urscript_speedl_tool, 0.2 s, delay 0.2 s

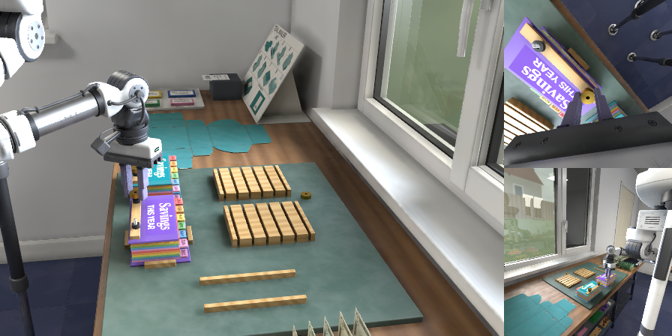R -235 526 1060, 0 100 1, -94 0 34, 23. Base. Camera 627, 1 40 92, 100 -2 0

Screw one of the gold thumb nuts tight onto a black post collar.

speedl(in_tool([0.001, 0.001, -0.003, 0.01, 0.00, -0.04]), a=5)
rq_move(176)
set_base([0.000, 0.000, 0.00])
